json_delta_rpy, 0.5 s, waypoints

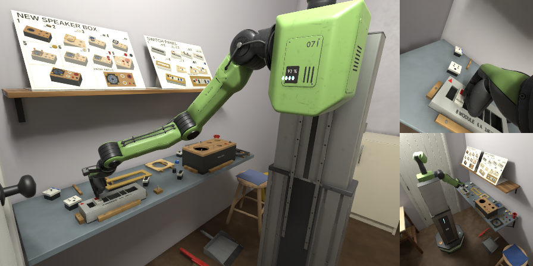R 412 -574 833, 0 -3 -100, 4 -100 3, 0, tips 21 44 80, 16 53 125, 6 44 74, -10 40 67. Base. Camera 645 184 1271, -69 -68 -25, -70 71 3

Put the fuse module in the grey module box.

{"arm": {"position": {"x": -1.8, "y": -1.2, "z": 11.7}, "rotation": {"roll": -0.8, "pitch": 0.2, "yaw": 0.3}, "thumb": {"thumb_x": -0.1, "thumb_y": 0.0, "thumb_z": 0.0}, "index": {"index_x": 1.1, "index_y": -5.0, "index_z": -1.0}, "middle": {"middle_x": 0.6, "middle_y": 0.2, "middle_z": -0.3}, "ring": {"ring_x": 0.2, "ring_y": -0.2, "ring_z": 0.4}}}
